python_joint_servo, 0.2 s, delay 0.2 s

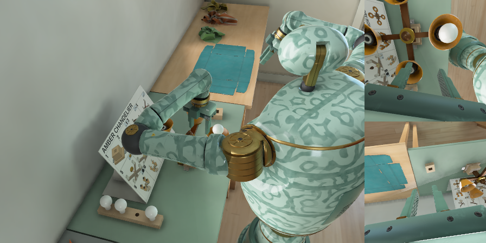R joints 97 80 -82 108 125 -84 9, 478 -367 326, 35 33 -88, -68 73 0, 31. L joints 84 33 -74 123 133 -130 -117, 371 107 264, 1 0 -100, -95 -31 0, 58. Torso joints 359. Base. Camera -279 684 1047, 60 -46 -66, -63 -78 -3
right.servo_j([1.687, 1.395, -1.423, 1.884, 2.174, -1.467, 0.152])
right.gripper.move(0.031)
left.servo_j([1.463, 0.573, -1.292, 2.141, 2.315, -2.261, -2.048])
left.gripper.move(0.058)
torso.move(0.359)
base.move(0.000, 0.000, 0.000)

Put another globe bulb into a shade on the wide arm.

right.servo_j([1.690, 1.395, -1.422, 1.886, 2.175, -1.471, 0.156])
left.servo_j([1.513, 0.935, -1.329, 2.204, 2.290, -2.124, -1.565])
torso.move(0.358)
